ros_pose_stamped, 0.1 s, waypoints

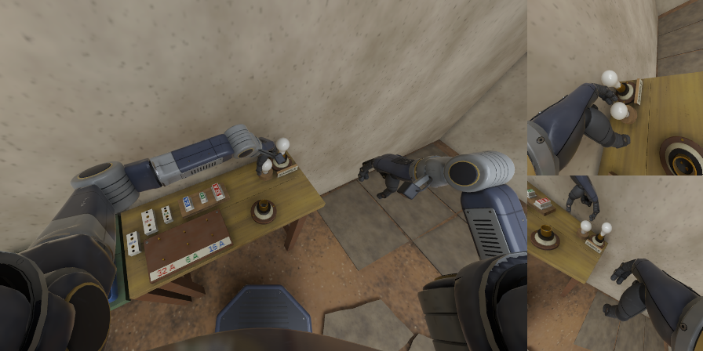R 409 -309 243, 0 0 -100, 91 42 0, 50, tips 15 14 124, 24 79 125, 6 79 126, -10 40 66, -21 39 60. L 558 -7 153, 0 0 -100, -88 47 0, 74, tips 16 -2 124, 23 -91 126, 6 -91 125, -10 -40 66, -22 -39 59. Base. Head 0 55. Camera 105 -1 737, 56 0 -83, 0 -100 0
right_pose: {position: {x: 0.4087, y: -0.3093, z: 0.2427}, orientation: {x: 0.539, y: 0.842, z: 0.000, w: 0.001}}
right_gripper: {position: 0.0499}
right_thumb: {thumb_x: 0.0147, thumb_y: 0.0139, thumb_z: 0.1244}
right_index: {index_x: 0.0241, index_y: 0.0787, index_z: 0.1252}
right_middle: {middle_x: 0.0065, middle_y: 0.0790, middle_z: 0.1256}
right_ring: {ring_x: -0.0097, ring_y: 0.0400, ring_z: 0.0662}
right_little: {little_x: -0.0214, little_y: 0.0395, little_z: 0.0597}
left_pose: {position: {x: 0.5579, y: -0.0074, z: 0.1530}, orientation: {x: 0.512, y: -0.859, z: -0.002, w: 0.001}}
left_gripper: {position: 0.0743}
left_thumb: {thumb_x: 0.0156, thumb_y: -0.0020, thumb_z: 0.1244}
left_index: {index_x: 0.0233, index_y: -0.0910, index_z: 0.1256}
left_middle: {middle_x: 0.0062, middle_y: -0.0915, middle_z: 0.1254}
left_ring: {ring_x: -0.0096, ring_y: -0.0404, ring_z: 0.0660}
left_little: {little_x: -0.0217, little_y: -0.0387, little_z: 0.0594}
base: {forward: 0.0000, left: 0.0000, turn_left: 0.000}
head: {pan: 0.000, tilt: 0.969}

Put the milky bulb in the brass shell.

right_pose: {position: {x: 0.4086, y: -0.3098, z: 0.2425}, orientation: {x: 0.538, y: 0.843, z: 0.003, w: 0.000}}
right_gripper: {position: 0.0503}
right_thumb: {thumb_x: 0.0146, thumb_y: 0.0142, thumb_z: 0.1243}
right_index: {index_x: 0.0240, index_y: 0.0783, index_z: 0.1251}
right_middle: {middle_x: 0.0054, middle_y: 0.0792, middle_z: 0.1246}
right_ring: {ring_x: -0.0097, ring_y: 0.0407, ring_z: 0.0655}
right_little: {little_x: -0.0209, little_y: 0.0395, little_z: 0.0590}
left_pose: {position: {x: 0.5708, y: -0.0082, z: 0.1571}, orientation: {x: 0.582, y: -0.813, z: -0.002, w: -0.001}}
left_gripper: {position: 0.0750}
left_thumb: {thumb_x: 0.0156, thumb_y: -0.0016, thumb_z: 0.1243}
left_index: {index_x: 0.0233, index_y: -0.0917, index_z: 0.1255}
left_middle: {middle_x: 0.0055, middle_y: -0.0911, middle_z: 0.1252}
left_ring: {ring_x: -0.0096, ring_y: -0.0395, ring_z: 0.0655}
left_little: {little_x: -0.0215, little_y: -0.0387, little_z: 0.0594}
base: {forward: 0.0003, left: 0.0000, turn_left: 0.000}
head: {pan: 0.002, tilt: 0.967}
